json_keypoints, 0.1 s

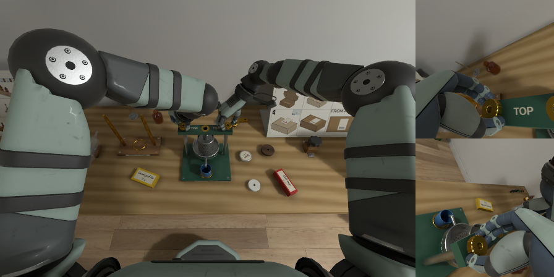R 536 -73 214, 0 1 -100, -42 91 0, 22, tips 12 22 104, 20 57 105, 5 57 104, -8 34 54. L 534 87 215, -1 0 -100, -78 -62 0, 23, tips 13 -20 104, 20 -56 105, 5 -56 105, -8 -34 55. Base. Head 0 54. Camera 131 -1 694, 58 0 -81, 0 -100 0
{"right": {"points": [535.7, -73.4, 334.3, 544.5, -91.9, 214.2, 526.9, -53.7, 214.4], "thumb": [12.0, 22.3, 104.2], "index": [20.1, 57.3, 104.9], "middle": [5.2, 56.8, 104.4], "ring": [-8.3, 33.6, 54.1]}, "left": {"points": [535.0, 87.0, 334.9, 517.3, 73.7, 215.0, 551.1, 100.5, 214.8], "thumb": [13.1, -20.3, 104.2], "index": [19.6, -56.0, 105.0], "middle": [5.1, -56.1, 105.0], "ring": [-8.1, -33.7, 54.7]}, "base": [0.0, 0.0, 0.000], "head": [0.000, 0.943]}

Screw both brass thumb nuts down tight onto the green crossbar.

{"right": {"points": [534.9, -72.8, 335.6, 534.8, -86.3, 215.7, 534.9, -59.9, 215.6], "thumb": [16.0, 52.3, 91.2], "index": [18.1, 41.3, 99.9], "middle": [4.2, 41.8, 98.4], "ring": [-8.3, 33.6, 52.2]}, "left": {"points": [535.3, 86.3, 335.1, 522.0, 84.0, 215.2, 546.9, 89.9, 215.1], "thumb": [18.1, -61.3, 82.2], "index": [17.6, -37.0, 97.0], "middle": [4.1, -37.1, 95.0], "ring": [-8.1, -33.5, 52.0]}, "base": [0.1, 0.0, 0.000], "head": [0.001, 0.940]}
